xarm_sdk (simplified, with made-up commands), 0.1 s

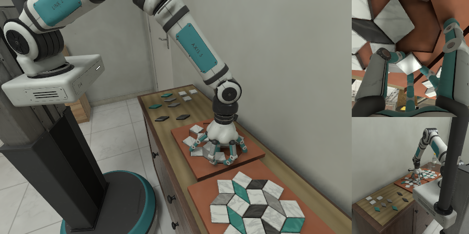R 633 -188 845, -3 -11 -99, -11 -99 12, 48, tips 0 -33 147, 98 -32 140, 19 25 147, -18 26 146, -99 -32 140. Base. Camera 486 -600 1315, 0 82 -57, 100 -4 -6
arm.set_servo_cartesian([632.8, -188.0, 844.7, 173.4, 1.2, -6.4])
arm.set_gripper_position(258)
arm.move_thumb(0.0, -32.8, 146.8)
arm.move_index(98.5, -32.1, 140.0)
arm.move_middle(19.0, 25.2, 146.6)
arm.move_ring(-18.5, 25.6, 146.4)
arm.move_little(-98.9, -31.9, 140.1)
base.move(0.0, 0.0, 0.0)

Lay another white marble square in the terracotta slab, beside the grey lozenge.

arm.set_servo_cartesian([632.8, -188.1, 845.1, 173.4, 1.2, -6.4])
arm.set_gripper_position(175)
arm.move_thumb(0.0, -28.5, 145.4)
arm.move_index(99.9, -32.6, 139.1)
arm.move_middle(19.4, 22.1, 146.0)
arm.move_ring(-18.5, 23.2, 145.9)
arm.move_little(-99.6, -32.0, 139.7)
base.move(0.0, -0.1, 0.0)
